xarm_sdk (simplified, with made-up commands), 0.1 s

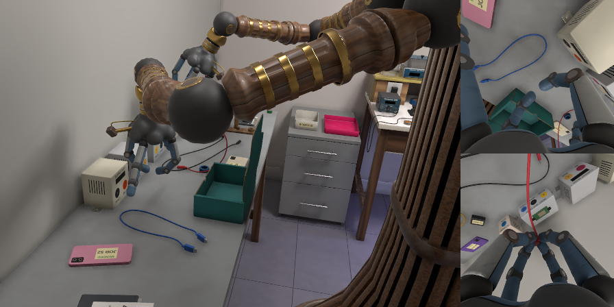R 715 -364 1051, 52 6 -85, 84 17 52, 8, tips 0 -13 178, 13 3 178, -2 15 178, -14 -5 178. L 684 44 926, 0 0 -100, 100 -4 0, 17, tips 0 18 163, 146 0 157, 0 -18 163, -146 0 157. Base. Camera 330 1024 1465, 13 -90 -42, -99 -16 5
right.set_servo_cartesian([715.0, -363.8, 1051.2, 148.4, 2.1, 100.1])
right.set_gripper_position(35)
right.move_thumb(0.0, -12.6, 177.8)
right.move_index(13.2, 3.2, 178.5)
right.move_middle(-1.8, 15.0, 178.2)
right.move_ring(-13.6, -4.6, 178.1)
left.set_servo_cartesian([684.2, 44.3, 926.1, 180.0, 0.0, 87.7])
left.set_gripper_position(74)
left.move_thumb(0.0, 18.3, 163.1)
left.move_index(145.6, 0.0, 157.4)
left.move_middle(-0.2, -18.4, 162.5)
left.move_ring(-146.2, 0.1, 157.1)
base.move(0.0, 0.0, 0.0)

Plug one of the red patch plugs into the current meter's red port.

right.set_servo_cartesian([715.1, -360.8, 1051.0, 148.4, 2.1, 100.1])
right.set_gripper_position(0)
right.move_thumb(0.0, 7.7, 164.5)
right.move_index(-19.0, 0.3, 155.3)
right.move_middle(0.2, -15.2, 156.8)
right.move_ring(17.7, 0.3, 155.9)
left.set_servo_cartesian([683.8, 45.7, 926.2, 180.0, 0.0, 87.7])
left.set_gripper_position(75)
left.move_thumb(0.0, 18.5, 163.2)
left.move_index(145.3, 0.0, 157.9)
left.move_middle(-0.2, -18.5, 162.5)
